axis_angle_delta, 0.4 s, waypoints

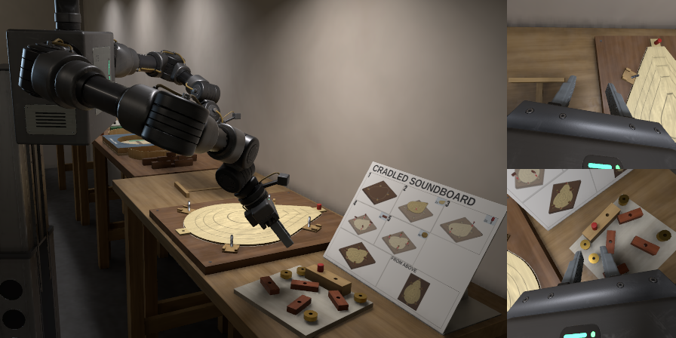R 608 -271 121, 61 1 -79, 1 -100 0, 32. L 531 398 156, 60 8 -79, 13 -99 0, 56. Base. Camera 425 -1397 593, 8 96 -26, 100 -8 4

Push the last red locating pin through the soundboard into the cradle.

right position: 0.3 0.3 -0.1; rotation: -0.60 0.77 -0.22 0.2
left position: 0.1 0.3 -0.2; rotation: -0.74 0.67 -0.04 0.2
base: -0.4 0.0 -0.8
